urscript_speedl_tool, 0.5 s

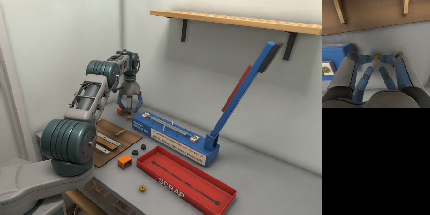R -131 528 1031, 0 100 0, -6 0 100, 30, tips 0 -24 157, 24 0 157, 0 24 158, -24 0 157. Base. Camera 587, 3 44 90, 100 -6 0

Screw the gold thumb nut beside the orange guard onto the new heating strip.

speedl(in_tool([0.008, 0.008, 0.024, 0.01, 0.00, -0.05]), a=5)
rq_move(207)
set_thumb([0.000, 0.000, 0.000])
set_index([0.000, 0.000, 0.000])
set_middle([0.000, 0.000, 0.000])
set_ring([0.000, 0.000, 0.000])
set_base([0.000, 0.000, 0.000])
